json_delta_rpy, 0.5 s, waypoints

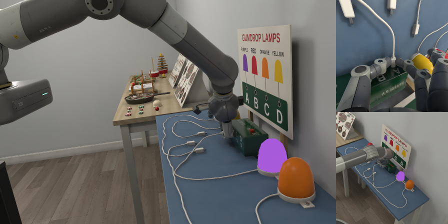R 700 278 41, 0 51 -86, -13 85 50, 7, tips 0 -13 175, 30 95 176, 0 17 177, -30 95 176. Camera 640 -732 400, -13 96 -25, 99 10 -12

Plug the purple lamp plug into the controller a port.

{"arm": {"position": {"x": 0.3, "y": 1.8, "z": 1.1}, "rotation": {"roll": -0.3, "pitch": 0.2, "yaw": -0.9}, "grip": 0.14, "thumb": {"thumb_x": 0.0, "thumb_y": -10.6, "thumb_z": 0.5}, "index": {"index_x": 0.0, "index_y": 6.1, "index_z": -3.2}, "middle": {"middle_x": 0.0, "middle_y": 7.3, "middle_z": 0.4}, "ring": {"ring_x": 0.0, "ring_y": 6.1, "ring_z": -3.2}}}
